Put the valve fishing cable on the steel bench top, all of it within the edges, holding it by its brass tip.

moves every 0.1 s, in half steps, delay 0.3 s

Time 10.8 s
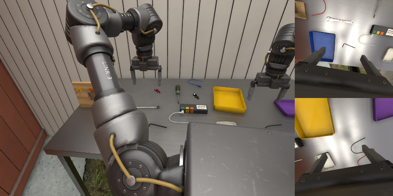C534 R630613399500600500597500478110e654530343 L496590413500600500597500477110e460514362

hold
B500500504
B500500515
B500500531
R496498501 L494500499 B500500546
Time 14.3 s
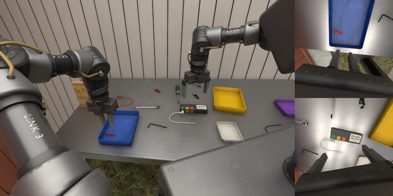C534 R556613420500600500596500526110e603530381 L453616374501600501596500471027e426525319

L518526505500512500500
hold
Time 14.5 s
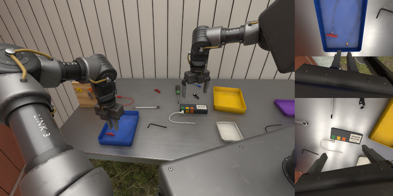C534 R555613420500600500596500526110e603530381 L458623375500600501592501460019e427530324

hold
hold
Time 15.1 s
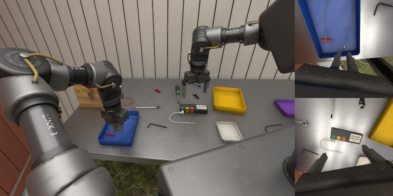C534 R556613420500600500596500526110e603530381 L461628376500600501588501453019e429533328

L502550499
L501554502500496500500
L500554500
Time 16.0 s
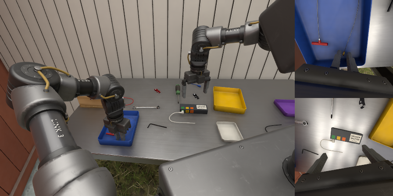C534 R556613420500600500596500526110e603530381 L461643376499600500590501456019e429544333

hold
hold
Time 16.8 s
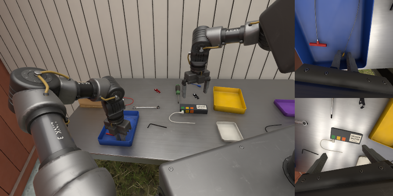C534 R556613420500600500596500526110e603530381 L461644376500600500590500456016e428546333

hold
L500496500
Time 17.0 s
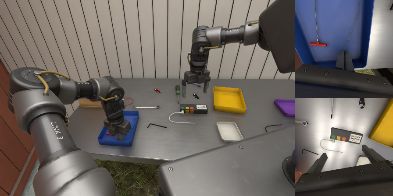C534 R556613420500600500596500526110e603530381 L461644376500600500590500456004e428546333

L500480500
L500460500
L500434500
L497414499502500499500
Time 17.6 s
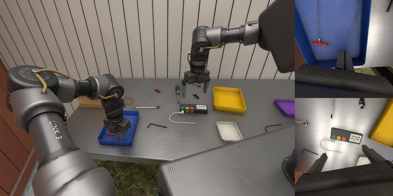C534 R555613420500600500596500526110e603530381 L461640376500600501590500456004e428544332

L470392491505482479500
L463394491506480477500
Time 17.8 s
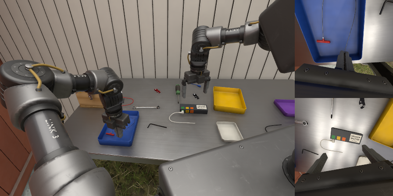C534 R556613420500600500596500526110e603530381 L461633376500600501590501456004e427539330

L460394491506478474500
L462394490505478475500e464472428
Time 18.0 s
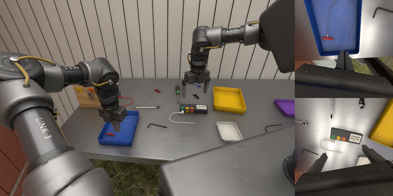C534 R556613420500600500596500526110e603530381 L459622376504600502591498459004e425533325

L463394491505478475500e470474434
L466400492505480475500e477476441
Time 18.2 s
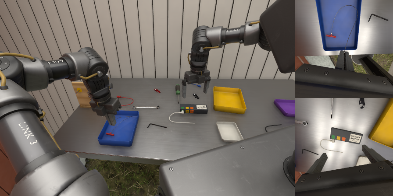C534 R556613420500600500596500526110e603530381 L456612375511599505593491465004e420530317

L468412492504482478500
L474432494503486483500
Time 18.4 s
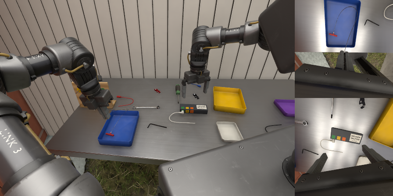C534 R555613420500600500596500526110e603530381 L452602374519598508595484472004e416528310

L484458498503492491500e497486478
hold
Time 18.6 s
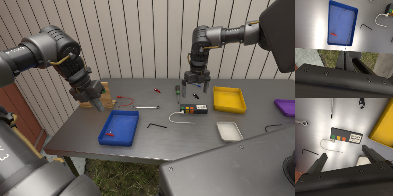C534 R556612420500600500596500526110e603530381 L449592373527596512595476478004e413525304

hold
hold
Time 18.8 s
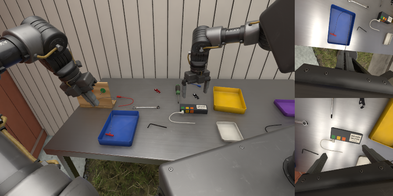C534 R556612420500600500596500526110e603530381 L446585373532594514594470483004e412524300

hold
hold
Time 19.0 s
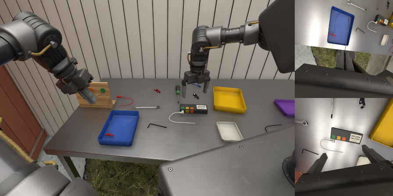C534 R555613420500600500596500526110e603530381 L445582373533593515594469484004e412523299

hold
hold
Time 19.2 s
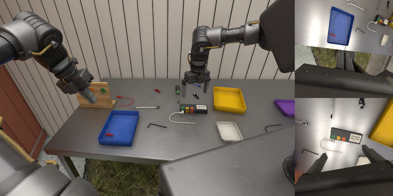C534 R556613420500600500596500526110e603530381 L445582373533593515594469484004e412523299

hold
L500482500
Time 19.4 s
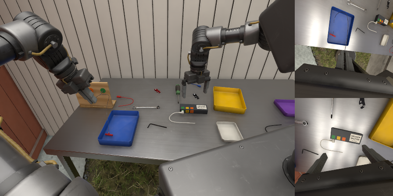C534 R555613420500600500596500526110e603530381 L445583373533593515594469484004e412523299

L499462498501500497500
L500424500503500493500e527454487
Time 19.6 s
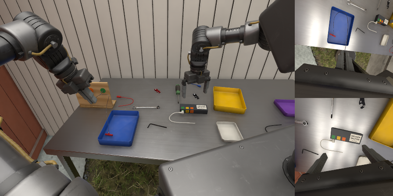C534 R556613420500600500596500526110e603530381 L445583373533593515594469484004e412523299

L502396499503498491500e539438483
L500378500504496492500e550430485
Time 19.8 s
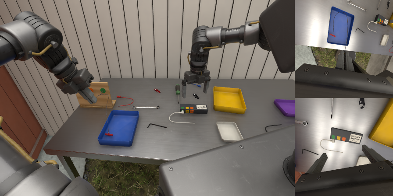C534 R556613420500600500596500526110e603530381 L445582373533593515594469484004e413523299

L497382499503494491500e554432487
L489398502503492491500e551442490
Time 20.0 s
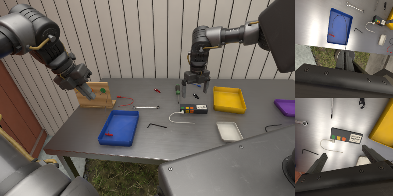C534 R555613420500600500596500526110e603530381 L445576373535592516593467483004e414519298

L477418506506490491500
L463442506507486493500
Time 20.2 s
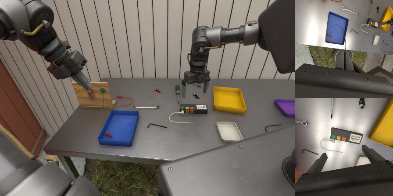C534 R556613420500600500596500526110e603530381 L445564373538591518592465484004e419513296

L451462506510486493500
L438482508511486495500
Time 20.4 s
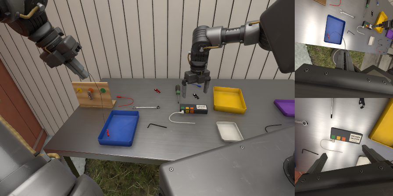C534 R556612420500600500596500526110e603530381 L444554373540589519591462486004e424506295

L427494510512484497500
L419500512513484498500
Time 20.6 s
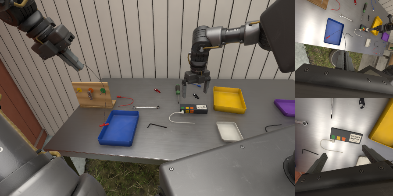C534 R556613420500600500596500526110e603530381 L441547374542588523591460489004e427504295

L412500513513484501500
L411500514513484505500
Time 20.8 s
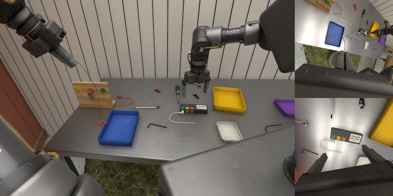C534 R556613420500600500596500526110e603530381 L436545374542586528591458491004e425504294

L411500514512482507500
L415500514510482508500
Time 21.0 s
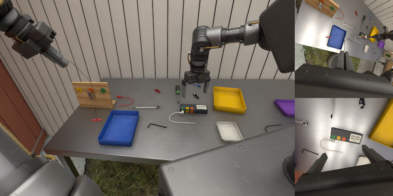C534 R556613420500600500596500526110e603530381 L428545375541584534591458495004e423506293

L421502512508482509500
L435512510505484511500
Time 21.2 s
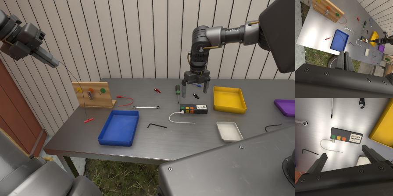C534 R555613420500600500596500526110e603530381 L419545377539583540591459497004e422507293

L446526510501484509500
L460548508496486508500
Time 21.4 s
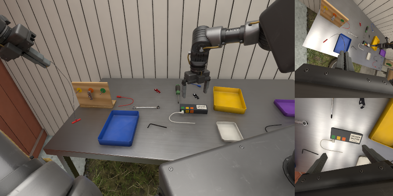C534 R556613420500600500596500526110e603530381 L411545378535582545592461501004e421509293

L470570506491488508500
L481598503485492510500
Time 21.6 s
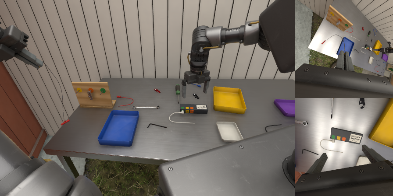C534 R556613420500600500596500526110e603530381 L404546379529583548593464506004e420510294

L491616501482496510500
L503628501481500511500
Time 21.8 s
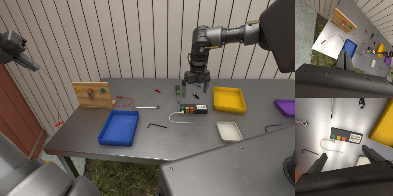C534 R556612420500600500596500526110e603530381 L400550380525584549593466511004e419512295

L513630501482504512500
L523630502480508513500
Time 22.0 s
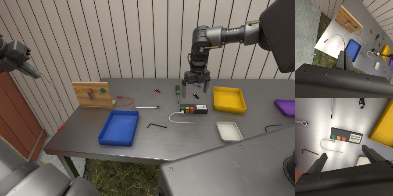C534 R556613420500600500596500526110e603530381 L398558380521586546594470515004e416515295

L528632503480512513500
L534632504480514513500
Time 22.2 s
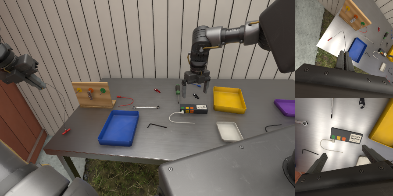C534 R556613420500600500596500526110e603530381 L397571381517590540595474517004e413520296

L536632503480516513500e491562544
L537630504482516512500e498560550
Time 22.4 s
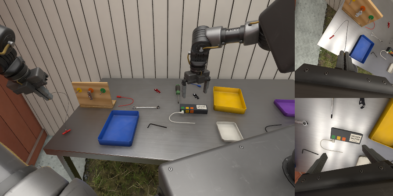C534 R555613420500600500596500526110e603530381 L399583381514593534596479516004e410525297

L536630503482516512500
L537624504482516512500
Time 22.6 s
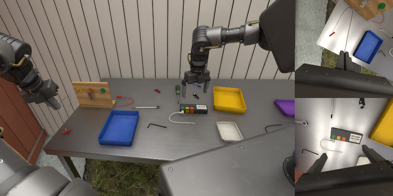C534 R556612420500600500596500526110e603530381 L402596381511596527598485513004e410529301

L537614504483516511500e518556558
L532600505485514510500e520554554
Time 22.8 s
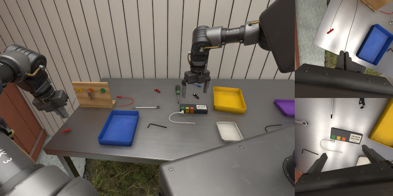C534 R556613420500600500596500526110e603530381 L406609381508598520599490509004e409535306

L527586504486510507500
L520568501489508505500
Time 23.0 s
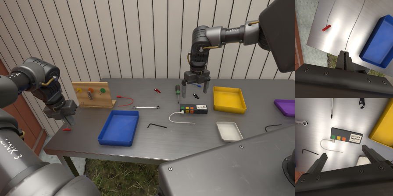C534 R555613420500600500596500526110e603530381 L409622382505599514600494504004e410540312

L513552501492506506500
L507534500495504503500
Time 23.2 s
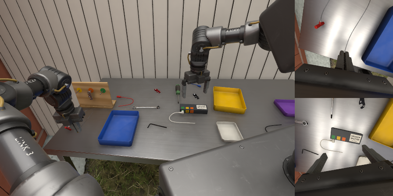C534 R556613420500600500596500526110e603530381 L413632382502600508600498499004e412546317

L503522501
hold
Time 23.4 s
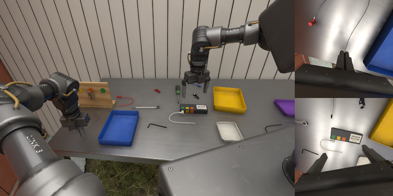C534 R556613420500600500596500526110e603530381 L415639383500600504600500496004e415550321

hold
hold
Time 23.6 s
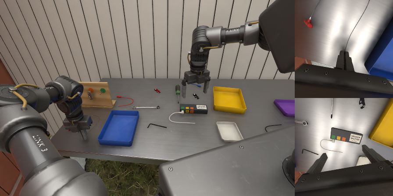C534 R556613420500600500596500526110e603530381 L415643383499600502600501495004e416552324

hold
L502500499
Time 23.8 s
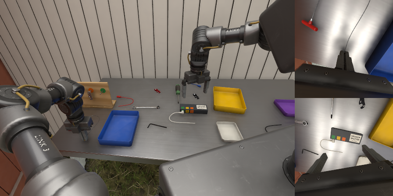C534 R556613420500600500596500526110e603530381 L415644383499600501600501494004e416553324

L502500499500500500521
hold
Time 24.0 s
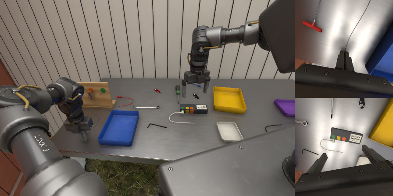C534 R555613420500600500596500526110e603530381 L415644383499600501600501495004e416553324

hold
hold
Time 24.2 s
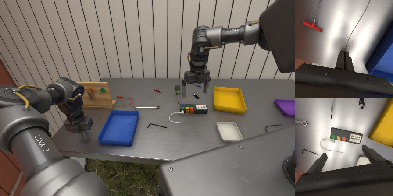C534 R556613420500600500596500526110e603530381 L415644383499600501600501495004e416553324

L500496500
L501480502503500498500
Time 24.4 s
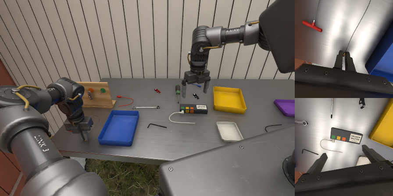C534 R556613420500600500596500526110e603530381 L416644383499600501600501495016e416553324

L501460502508500497507
L502434503513500494500
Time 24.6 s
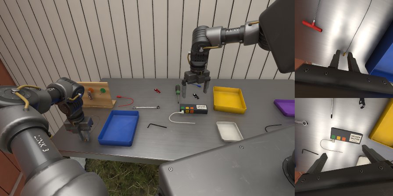C534 R556613420500600500596500526110e603530381 L416644383499600501600501495025e416553324

L502414503519500492506
L502400503520500491500
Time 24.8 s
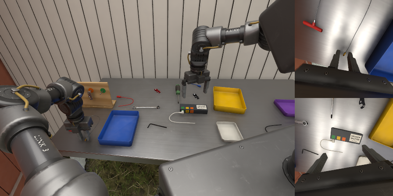C534 R556613420500600500596500526110e603530381 L416643383499600502600501495025e416552323

L501398504522500490503e475454442
L502410506518500490500
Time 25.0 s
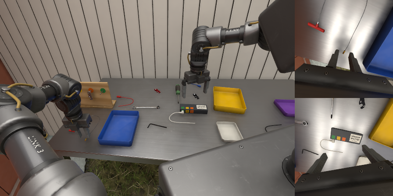C534 R556613420500600500596500526110e603530381 L416638383501600506600499495032e414549320

L502432503514500493500
L503462501
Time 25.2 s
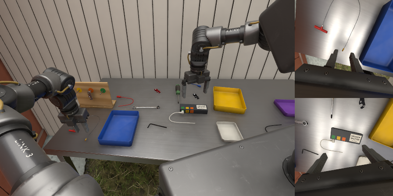C534 R556613420500600500596500526110e603530381 L416628383504599513600497495038e411545314

L500484500503500498500
hold
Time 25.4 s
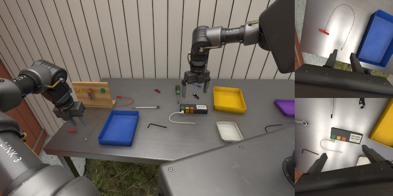C534 R556612420500600500596500526110e603530381 L416619384507598520600494494041e409541309

hold
hold
